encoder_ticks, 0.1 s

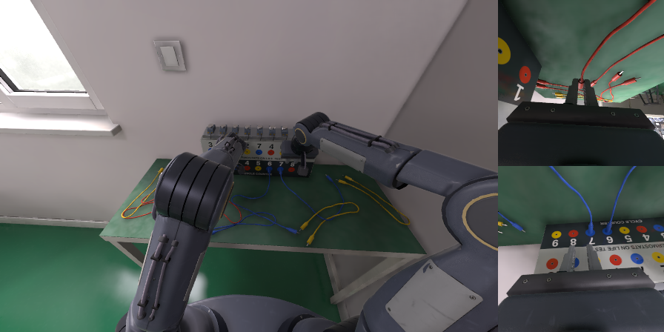R joints -19 20 5 88 -36 54 32, 555 -125 933, 50 2 -86, -4 100 0, 22. L joints -53 48 -54 84 -20 72 104, 506 217 849, 2 59 -80, -100 3 0, 10. Torso joints 313. Base. Camera 56 6 1335, 75 5 -66, 6 -100 0
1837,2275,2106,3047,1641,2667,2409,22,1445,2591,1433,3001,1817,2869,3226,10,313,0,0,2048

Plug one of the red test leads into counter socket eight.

1879,2276,2129,2879,1730,2861,2244,22,1353,2605,1448,3026,1758,2841,3205,0,313,0,0,2048
